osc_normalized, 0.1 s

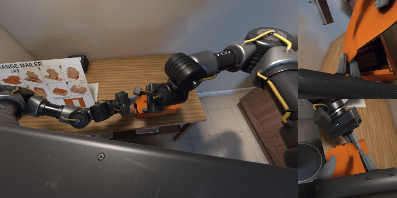R 376 70 992, 25 49 -83, 90 20 39, 62. L 434 112 919, 66 -68 -34, -56 -13 -82, 7. Base. Head 8 60. Camera 115 10 1481, 49 7 -87, 14 -99 0

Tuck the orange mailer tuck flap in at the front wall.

[0.004, 0.000, -0.058, 0.000, 0.000, 0.000, -0.12, 0.000, 0.000, 0.000, 0.000, 0.000, 0.000, 0.91, 0.000, 0.000, 0.000, 0.000, 0.000]
